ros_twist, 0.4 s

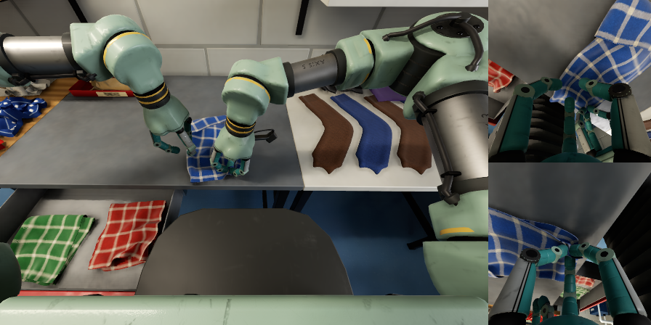R 394 42 801, 1 21 -98, -98 21 3, 3, tips 0 -11 144, 8 3 142, -8 5 142. L 431 159 848, 8 -10 -99, 97 -23 10, 31, tips 0 25 145, 19 -11 145, -20 -12 145. Base. Head 0 52. Camera 101 1 1201, 62 0 -79, 0 -100 0

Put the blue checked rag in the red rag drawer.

right_twist: {linear: {x: 0.000, y: 0.000, z: 0.000}, angular: {x: 0.00, y: 0.00, z: 0.00}}
right_gripper: {position: 0.018}
right_thumb: {thumb_x: 0.000, thumb_y: 0.000, thumb_z: 0.000}
right_index: {index_x: 0.000, index_y: 0.000, index_z: 0.000}
right_middle: {middle_x: 0.000, middle_y: 0.000, middle_z: 0.000}
left_twist: {linear: {x: 0.120, y: 0.034, z: 0.003}, angular: {x: -0.13, y: -0.25, z: 0.43}}
left_gripper: {position: 0.006}
left_thumb: {thumb_x: 0.000, thumb_y: -0.014, thumb_z: -0.002}
left_index: {index_x: -0.017, index_y: 0.009, index_z: -0.004}
left_middle: {middle_x: 0.019, middle_y: 0.010, middle_z: -0.004}
cmd_vel: {linear: {x: 0.000, y: 0.000}, angular: {z: 0.000}}
head: {pan: 0.00, tilt: 0.00}
